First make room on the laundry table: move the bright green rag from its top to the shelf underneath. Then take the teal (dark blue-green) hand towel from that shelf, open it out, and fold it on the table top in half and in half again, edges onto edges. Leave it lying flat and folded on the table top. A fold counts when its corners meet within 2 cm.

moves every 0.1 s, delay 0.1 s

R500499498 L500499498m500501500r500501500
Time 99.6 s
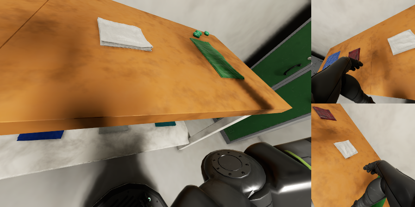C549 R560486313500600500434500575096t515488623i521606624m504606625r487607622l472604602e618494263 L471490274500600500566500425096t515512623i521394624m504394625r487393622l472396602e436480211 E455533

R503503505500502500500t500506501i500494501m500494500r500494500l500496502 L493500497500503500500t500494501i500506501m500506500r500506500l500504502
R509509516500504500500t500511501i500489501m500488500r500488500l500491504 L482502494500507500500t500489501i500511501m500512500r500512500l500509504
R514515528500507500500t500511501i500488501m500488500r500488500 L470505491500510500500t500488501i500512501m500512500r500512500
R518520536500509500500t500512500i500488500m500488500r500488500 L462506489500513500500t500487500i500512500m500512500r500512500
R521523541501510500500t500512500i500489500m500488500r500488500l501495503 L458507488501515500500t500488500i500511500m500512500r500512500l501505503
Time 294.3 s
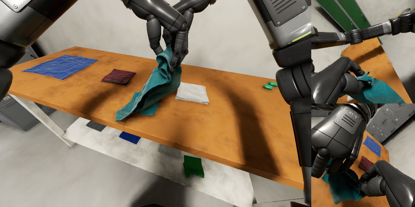C544 R517522343495600502405495530000t516541625i519555626m504550626r487547622l473549610e587524298 L510524313513599499402513512000t509453621i520445626m504441627r487451622l471448610e428520281 E490530

R504459497504501501500 L500457495503500494500
R504460497504501501500 L502457494504500493500r500502499
R505459497505501501500 L502457494504500493500e510480491
R504460497505501500500 L502458494504500493500
R504464497504502500500 L501461495504500494500
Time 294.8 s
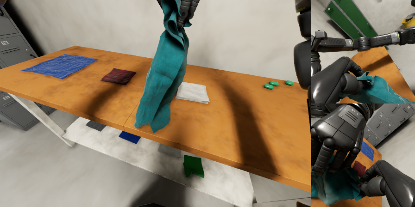C544 R518501341493599508406490531000t516541625i519555626m504550626r487547622l473549610e580511293 L511502311524597503404523514000t508453621i520446626m503441627r487451622l471448610e434510277 E490530

R503472499503501500500 L501469496503500495500
R503481500503501500500 L500478497502500496500i500520491
R501491501 L499488497
hold
hold
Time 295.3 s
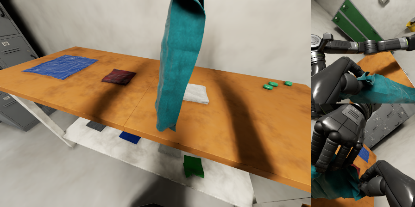C544 R520488341492599513406488532000t516541625i519555626m504550626r487547622l473549610e574502290 L512489311531595506406530516000t508453621i520447626m503441627r487451622l471448610e439504274 E490530

hold
L499498497
hold
hold
hold
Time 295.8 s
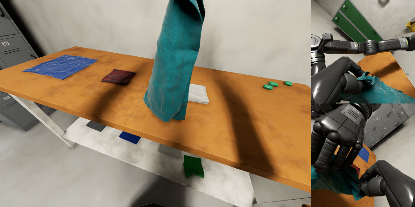C544 R520488341492599513406488532000t516541625i519555626m504550626r487547622l473549610e574502289 L513489311531595506406530516000t508453621i520447626m503441627r487451622l471448610e439504274 E490530

hold
R501501501500500500500
hold
hold
hold
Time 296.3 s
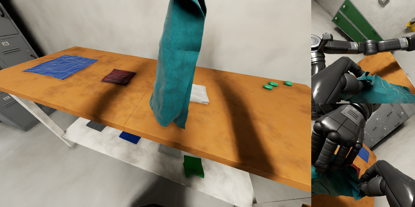C544 R520488341492599513406488532000t516541625i519555626m504550626r487547622l473549610e574502289 L513489311531595506406530516000t508453621i520447626m503441627r487451622l471448610e439504274 E490530

hold
hold
hold
hold
hold
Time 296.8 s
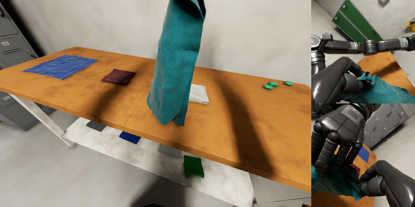C544 R520488341492599513406488532000t516541625i519555626m504550626r487547622l473549610e574502289 L513489311531595506406530516000t508453621i520447626m503441627r487451622l471448610e439504274 E490530

hold
hold
hold
hold
hold
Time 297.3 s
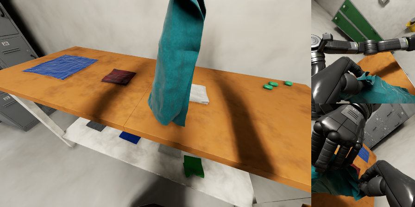C544 R520488341492599513406488532000t516541625i519555626m504550626r487547622l473549610e574502289 L513489311531595506406530516000t508453621i520447626m503441627r487451622l471448610e439504274 E490530

hold
R499501499 L499498500
R499501498 L500498502
R499501497 L500498502
R499500497 L500499502l500502500
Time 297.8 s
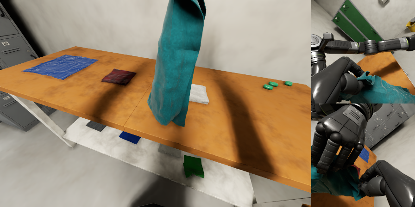C544 R520488341492599513406488532000t516541625i519555626m504550626r487547622l473549610e574502290 L513489312531595506406530516000t508453621i520447626m503441627r487451622l472449609e440504274 E490530

hold
R498499498 L499499499
hold
R499499498
hold
